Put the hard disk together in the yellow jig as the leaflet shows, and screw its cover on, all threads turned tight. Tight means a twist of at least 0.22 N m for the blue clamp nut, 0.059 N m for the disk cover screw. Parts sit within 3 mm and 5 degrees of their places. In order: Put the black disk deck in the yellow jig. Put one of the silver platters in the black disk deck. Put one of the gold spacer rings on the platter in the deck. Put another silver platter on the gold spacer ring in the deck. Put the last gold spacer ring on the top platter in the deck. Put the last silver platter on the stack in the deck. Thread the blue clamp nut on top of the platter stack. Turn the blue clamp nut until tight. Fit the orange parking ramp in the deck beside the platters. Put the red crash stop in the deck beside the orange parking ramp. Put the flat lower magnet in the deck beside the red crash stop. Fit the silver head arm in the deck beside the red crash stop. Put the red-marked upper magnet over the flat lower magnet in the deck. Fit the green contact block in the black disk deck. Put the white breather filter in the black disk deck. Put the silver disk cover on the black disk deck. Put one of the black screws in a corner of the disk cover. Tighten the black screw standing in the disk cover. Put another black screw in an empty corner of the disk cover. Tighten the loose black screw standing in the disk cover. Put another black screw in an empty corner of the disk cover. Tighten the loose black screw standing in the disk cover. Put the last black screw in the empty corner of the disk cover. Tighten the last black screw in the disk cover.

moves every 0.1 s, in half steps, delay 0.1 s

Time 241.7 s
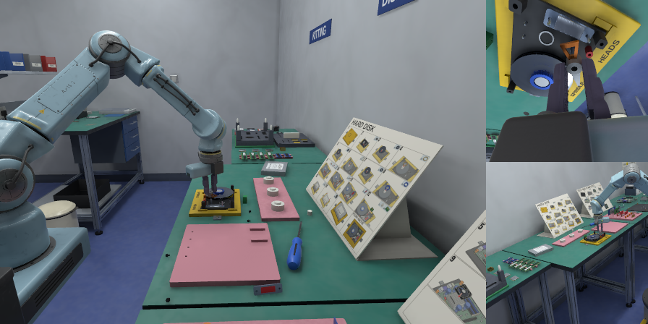C517 R479581456502600500422502438016e412482455

R502510501
R501510498
R500510500
R500512500
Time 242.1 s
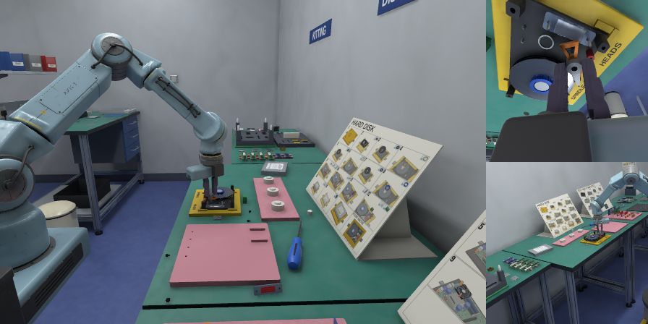C517 R479583456501600499421501439016e413483456

R500512500
R500512500
R500510500498500499500
R500510500
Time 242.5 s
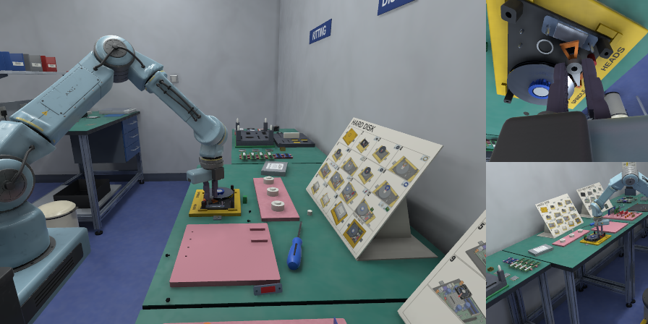C517 R479586456501600499421501439016e414484457

hold
hold
hold
R500500500500500500510
R502500501500500500505
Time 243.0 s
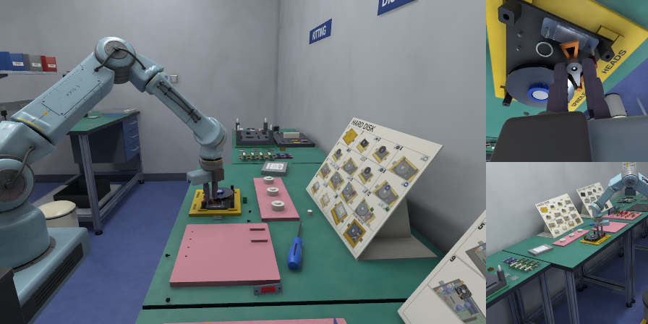C517 R479587456502600499421501439016e414485457

hold
hold
hold
R500500500
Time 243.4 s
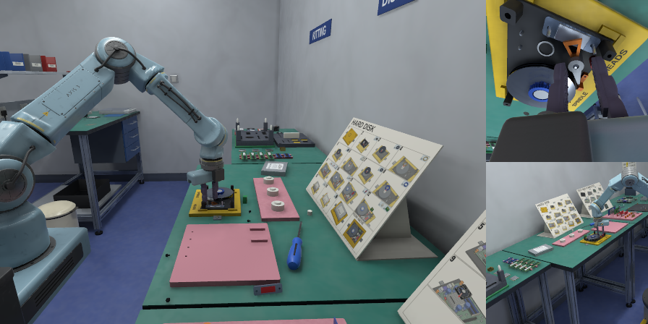C517 R480586456502600499421501439026e414485458

hold
hold
hold
R500500500502506501500
R500502500502510501496
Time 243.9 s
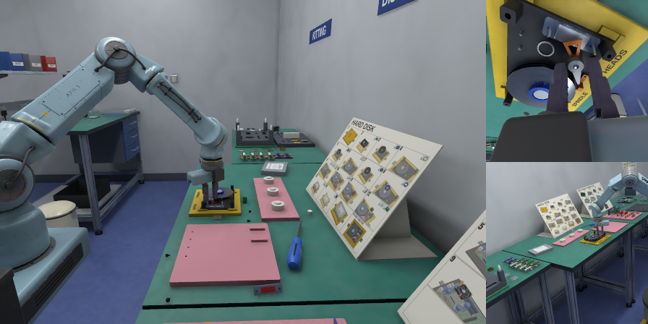C517 R480586456502600499421501439021e414485458

R501502498500508500500
R498500499
hold
hold
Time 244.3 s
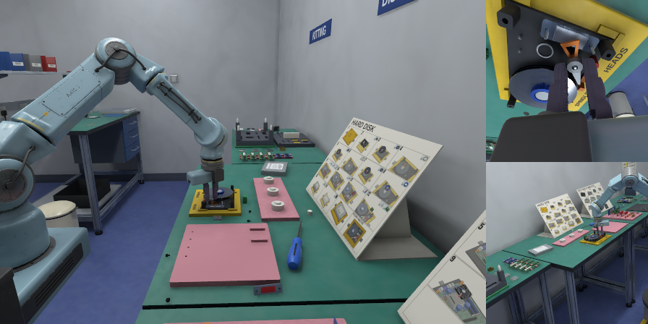C517 R479587456501600499418501443017e414486458

R500500500500500500492
R500500500500500500492
R500500500500500500492
hold
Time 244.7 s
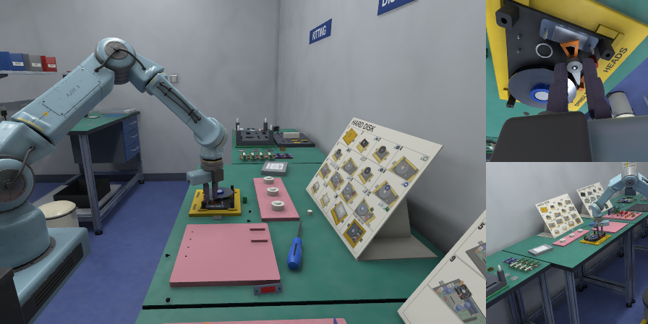C517 R479587456501600499418501443016e414486458

hold
R500500500500494500500
R500500500500488500500
hold
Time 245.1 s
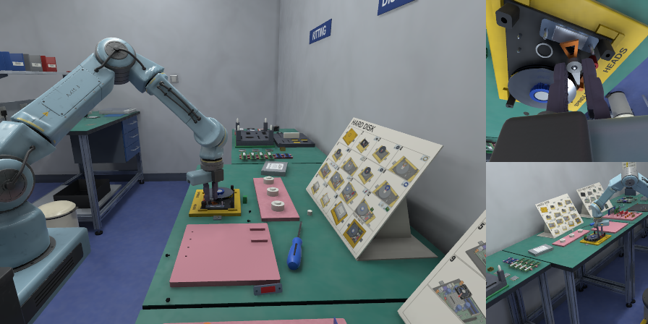C517 R479587456502600499419501441016e414485458

hold
R500500500500500500510
R502500501500500500505
hold
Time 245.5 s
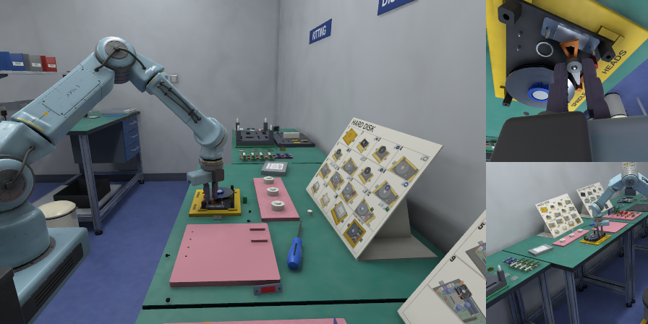C517 R479587456502600499421501439016e414485457

hold
hold
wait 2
R500488500
R502476496500500500509
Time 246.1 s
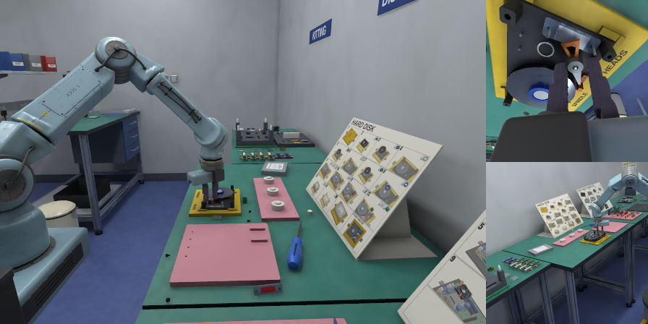C517 R480587456502600499421501439021e414485457

R511474474
R523476449502498501500
R537478418
R544478397500498500500
